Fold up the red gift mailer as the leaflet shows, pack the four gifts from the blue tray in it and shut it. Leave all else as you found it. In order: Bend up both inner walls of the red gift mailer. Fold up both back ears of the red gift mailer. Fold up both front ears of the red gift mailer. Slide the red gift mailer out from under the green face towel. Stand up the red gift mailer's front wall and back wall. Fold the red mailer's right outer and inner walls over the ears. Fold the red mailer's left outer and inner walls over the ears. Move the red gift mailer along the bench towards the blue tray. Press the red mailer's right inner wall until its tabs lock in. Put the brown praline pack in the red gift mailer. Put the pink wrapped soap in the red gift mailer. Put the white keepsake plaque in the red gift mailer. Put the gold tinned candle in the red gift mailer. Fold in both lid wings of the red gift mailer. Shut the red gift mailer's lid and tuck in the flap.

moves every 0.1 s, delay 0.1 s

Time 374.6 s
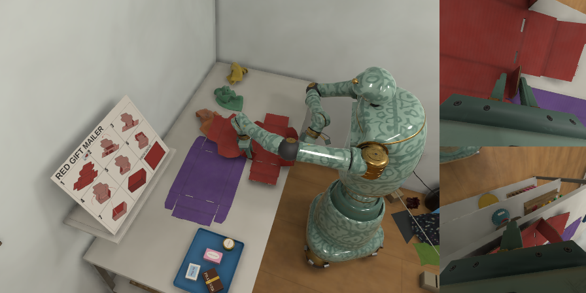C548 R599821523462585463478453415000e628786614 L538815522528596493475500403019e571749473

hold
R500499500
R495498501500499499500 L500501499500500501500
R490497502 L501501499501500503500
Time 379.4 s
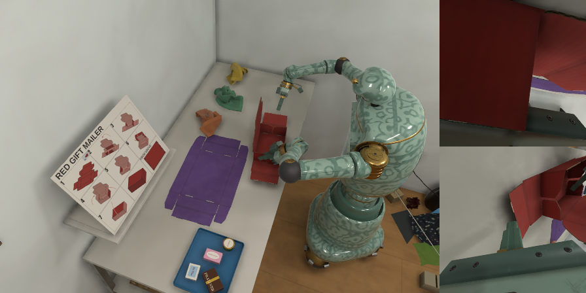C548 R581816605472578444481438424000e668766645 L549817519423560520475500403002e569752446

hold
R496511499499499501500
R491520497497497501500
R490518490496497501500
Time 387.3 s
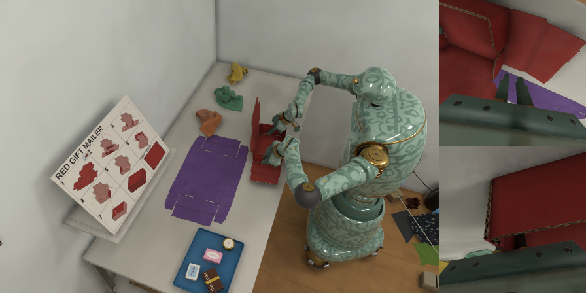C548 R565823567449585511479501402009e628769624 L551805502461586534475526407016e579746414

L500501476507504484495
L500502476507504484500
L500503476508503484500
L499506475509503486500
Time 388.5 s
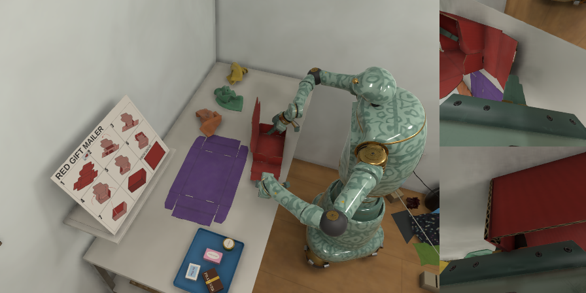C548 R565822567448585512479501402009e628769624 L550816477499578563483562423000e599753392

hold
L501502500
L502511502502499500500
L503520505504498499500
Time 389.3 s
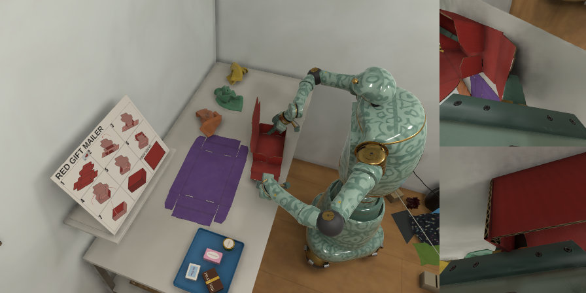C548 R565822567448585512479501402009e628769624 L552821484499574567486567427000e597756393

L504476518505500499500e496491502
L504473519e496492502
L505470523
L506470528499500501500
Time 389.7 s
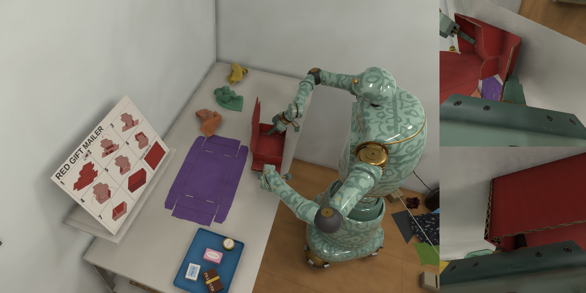C548 R565822567448585512479501402009e628769624 L553811491500570571486570430000e595754395

L507473533495500501500
L507478536492500502530
L507488537488500503500
L508498537485500503540
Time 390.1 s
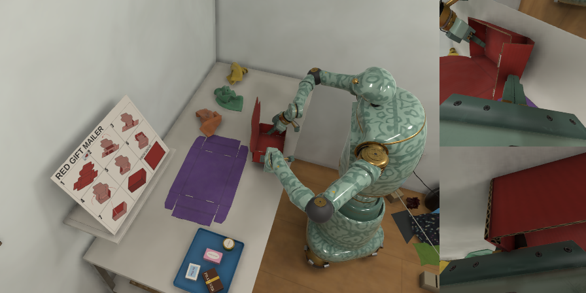C548 R565822567449585512479501402009e627769624 L556800505498576565485564425015e588749402

L508508536484500503531
L508515534483500503522
L506518526483500504500e479484553
L503518516484499506495
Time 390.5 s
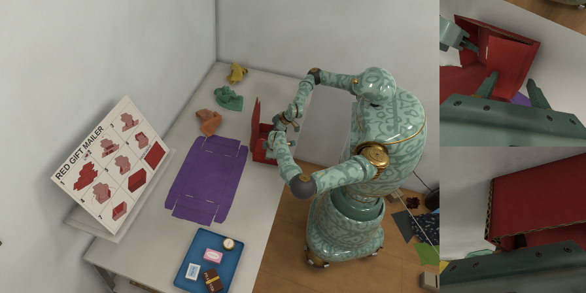C548 R565822567449585512479501402009e627769624 L559804519495589545483543412062e575742421

L499518506488497511500
R499503501 L497517502493496515491
L495517501495496517500
L494517502496497517490
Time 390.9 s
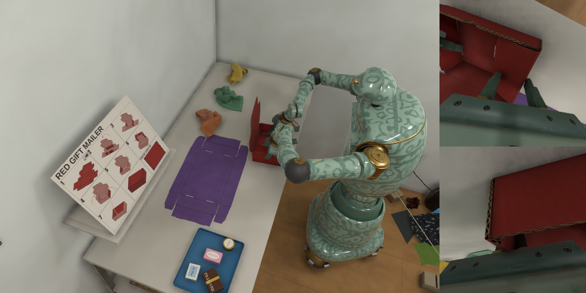C548 R565823567449585512478501402009e627769624 L558811521474593528481523405050e570737437

L493514500494497516500
L493514501492498516490
L493516500490499515500
L494517501492500513500
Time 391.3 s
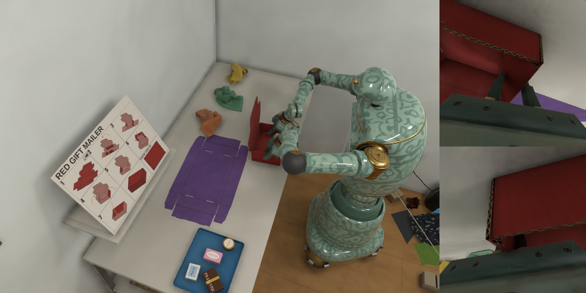C548 R565823568449585513478501403009e627769624 L555815520454587516480508402034e569737445

L495513500496500507500
L498506500499500502500
hold
hold
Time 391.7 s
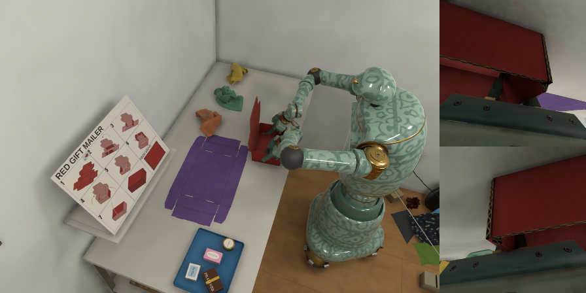C548 R565823568449585513478501402009e627769624 L554818520446584511480500402034e568738452

L500502497499499500490
L499501495498499500490
L499501496498500500490
L499500496497500500490
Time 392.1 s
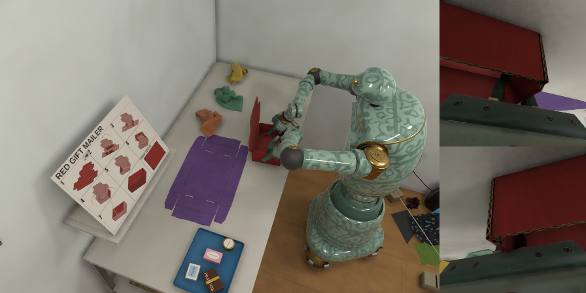C548 R565823568449585513478501402009e627769624 L554819519446584510480499402024e569738452

L499500497498499500490
L499499498498499500490
L499499499498499500490
L499499499498499500491
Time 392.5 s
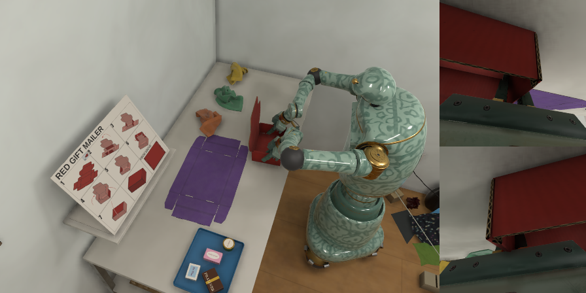C548 R565823568449585512478501402009e628769624 L554818518446584510479498402016e569738451

L499500499499498500492
L499500500498498500493
L499500500498498500494
L499500501498498500494
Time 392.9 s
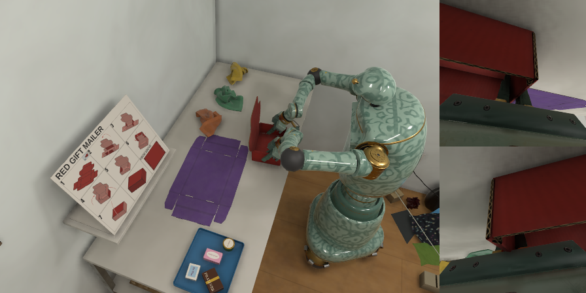C548 R565823568449585512478501402009e628769624 L554818518446584510479498402011e569738450

L500500501498498500494
L500500501
hold
L500499500
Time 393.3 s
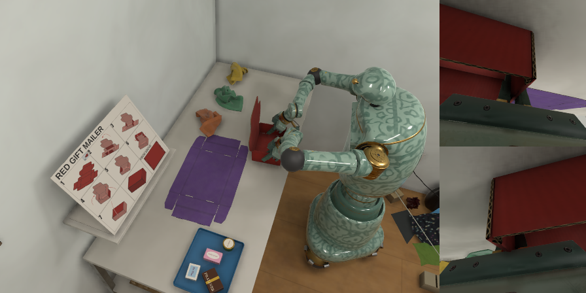C548 R565823568449585512479501402009e628769624 L554818517446584510478498402009e569738449

hold
L500499500
hold
hold
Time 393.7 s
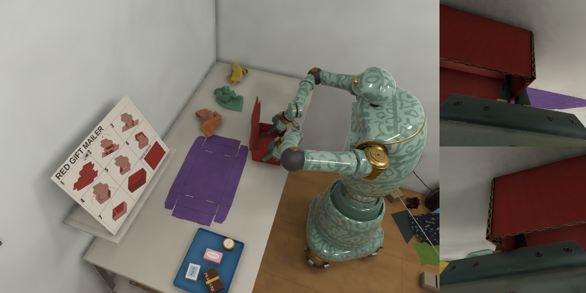C548 R565822568448585511479500402009e628769625 L554818517446584510478498402009e569737449

hold
L499502501499497500507
L498504501
L498506500497498501500
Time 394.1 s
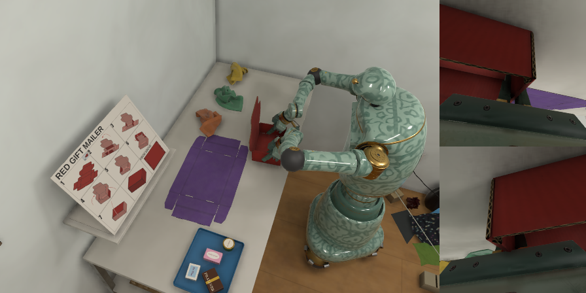C548 R565822568448585512479501402009e628769624 L554818517446584510479498402010e569738449

L499507500497498501507
L500511500497498501500
L500514499496498500507
L500516499495498500500
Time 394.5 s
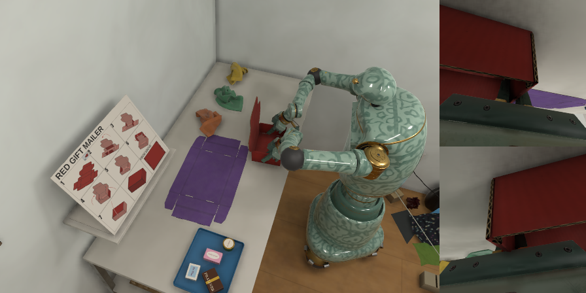C548 R565823568449585512478501402009e627769624 L553820517445583508479496402012e569738451

L500515499495498501507
L500515499495498501500
L500515499496498501507e500505514
L500515499
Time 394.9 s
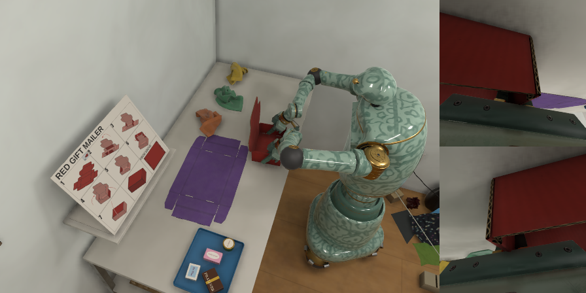C548 R565823568449585513478501402009e627769624 L553822517446584505479492403015e568739453

L499513500498498502510
hold
hold
hold
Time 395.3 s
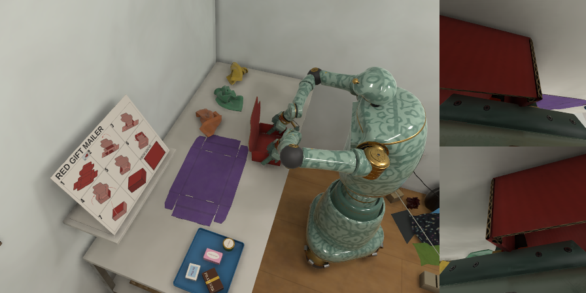C548 R565823568449585513478501402009e627769624 L554823517447585504479491403025e568739454

hold
L499511500498498503497
hold
L499511499498498503497
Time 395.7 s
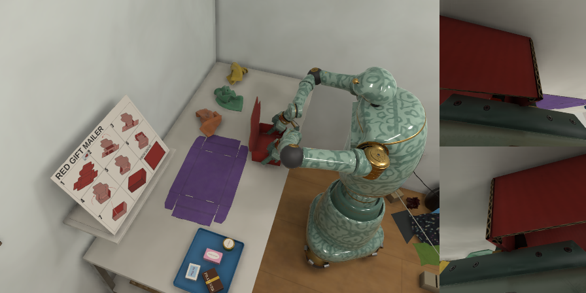C548 R565823568449585513478501402009e627769624 L554823517447584504479491403022e568739454

L499511499499498503497
L499511499499498502497
hold
hold
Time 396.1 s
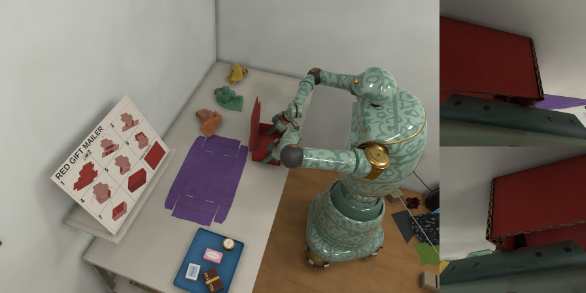C548 R565823568449585513478501402009e627769624 L554823517447585504479491403019e568739454

R500501500 L499504500504498502481
R499498500 L498497501509498501500
R496491501502500502500 L493489503507499501500
R491484502502502501500 L486483503
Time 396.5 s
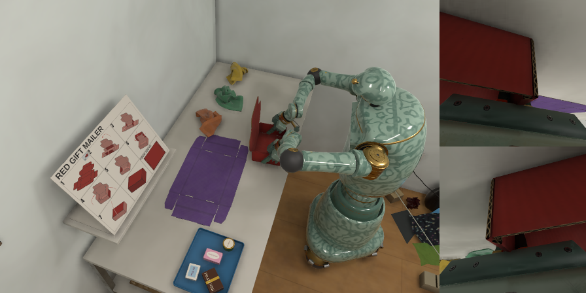C548 R564822568448584513478501402009e628769624 L553822517448585511479500402009e568740450

R485487503502502500500 L478485504499501502500
R482495503501503500500 L473493504499501501500
R487500502 L480499502
L492500500500498500500
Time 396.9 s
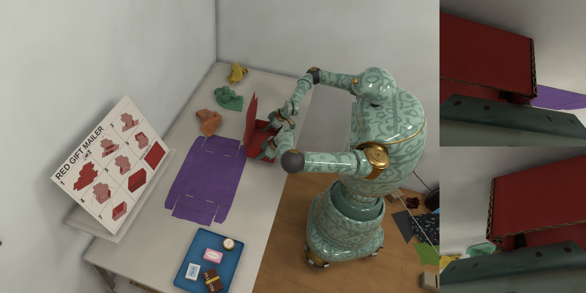C548 R557818569447584515474501403009e625767623 L545817519447584514474500403009e569738447

R502500500502500499500 L499499499
R502500500
hold
hold
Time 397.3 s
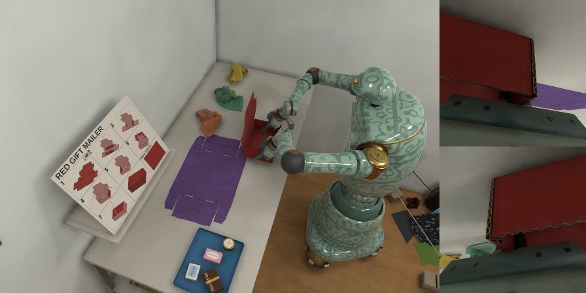C548 R557818569447584515474501403009e625767622 L544817519447584514474500403009e569739447

B499503499
B497510498
B496517496
B494524494
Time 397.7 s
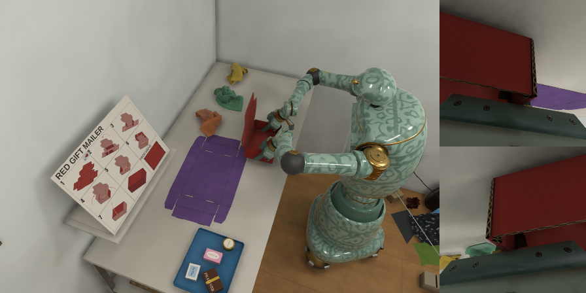C548 R557818567447584515474501403009e625767620 L544817517448584514474500403009e569739445

B493531492
B491537490
B490542489
B488547488
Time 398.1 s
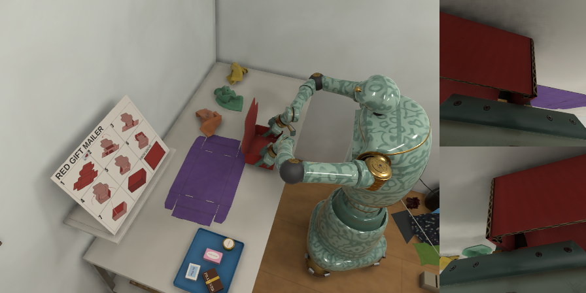C548 R558818556448584517472501404009e627767609 L544818507448584515472500404009e567739435

L499499499 B487552487
B487556486
B487560485
B486561484
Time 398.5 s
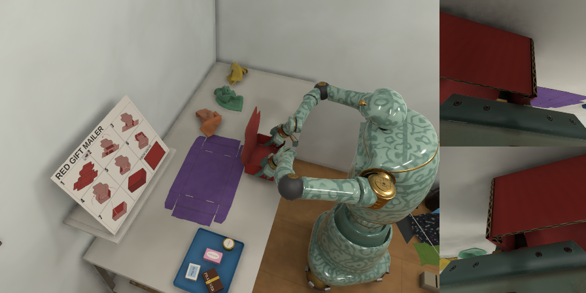C548 R559818539448584519468501405009e630767590 L543817490448584517468500405009e563739418

B485562484
B485562484
B485561484
B486560485
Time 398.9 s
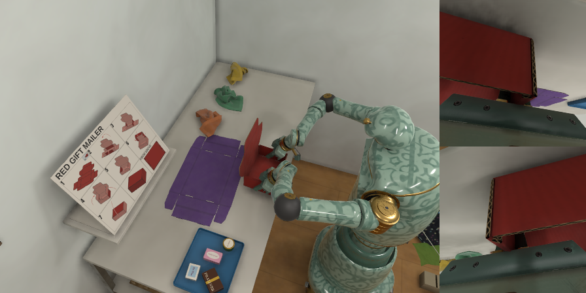C548 R559818518449584521463501407009e632767566 L541817470449584520463500407009e558739398

B487557485
B487554486
B488550487
B489545489
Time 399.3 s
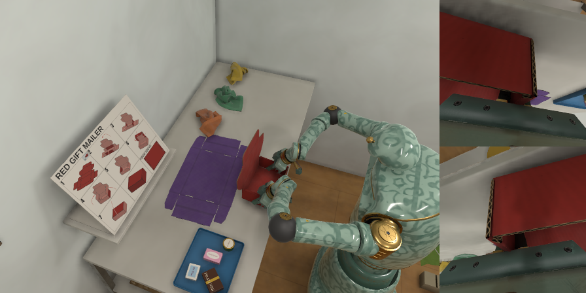C548 R559818499450584523460501409009e634767544 L538818452450584522459500409009e552739379

B490540490
B492534491
B494528493
B495520495
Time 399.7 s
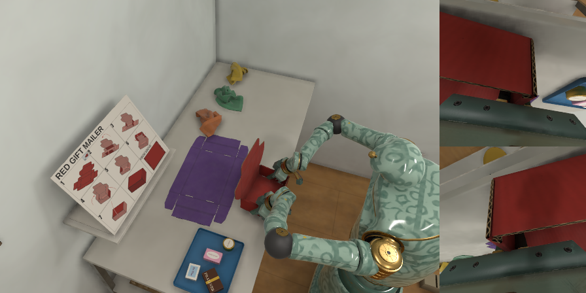C548 R558818487451584525457501410009e634767528 L536817440451584524457500410009e548739366

B496513497
hold
hold
hold
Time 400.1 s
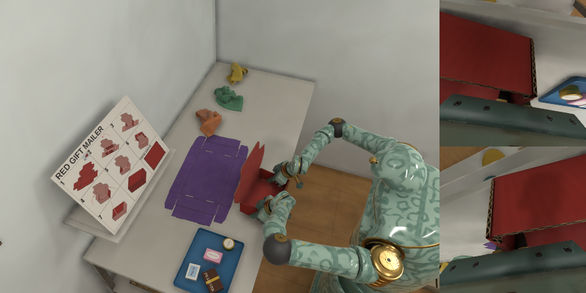C548 R558818483451584525456501410009e634767522 L536818436451584524456500410009e546739361

hold
hold
R502500499
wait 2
R492500502500501500500 L489499503500500500500
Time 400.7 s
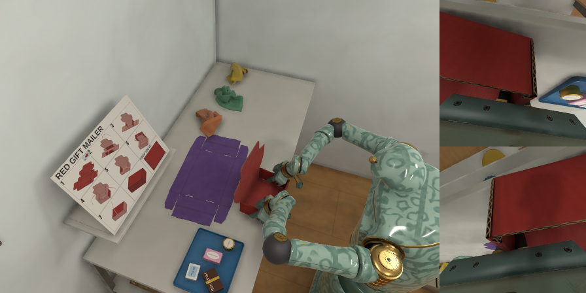C548 R558818483451584525456501410009e634767522 L536818437451584524456500410009e546739361

R484501505501502499500 L478500506
R482506505501502499500 L476505507499499501500
R486510504501502499500 L481509505499498501500
R493511503 L489509503
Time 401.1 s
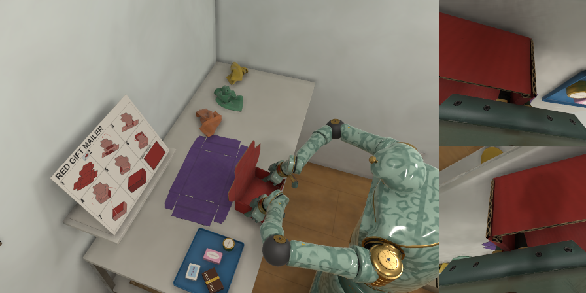C548 R552819485452584526454501411009e632767520 L529819439452584525454500411009e546741360

R498509501502501499521 L495508501500497501521
R501505500502500499500 L498504500
hold
hold
